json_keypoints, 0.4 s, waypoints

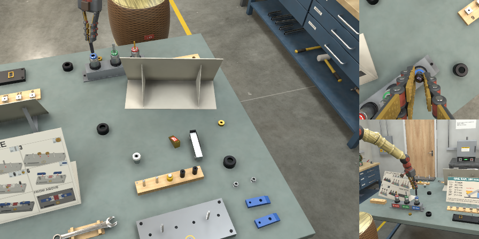R 493 -362 223, 24 -20 -95, -62 -79 1, 14. Base. Camera 1791 -471 1146, -59 26 -76, 36 93 4
{"arm": {"points": [464.3, -338.0, 337.1, 503.4, -348.8, 222.9, 482.4, -375.7, 223.4]}, "base": [0.0, 0.0, 0.000]}

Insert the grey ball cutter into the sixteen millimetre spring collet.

{"arm": {"points": [463.6, -337.9, 318.6, 498.5, -354.3, 204.6, 486.2, -370.1, 204.8]}}
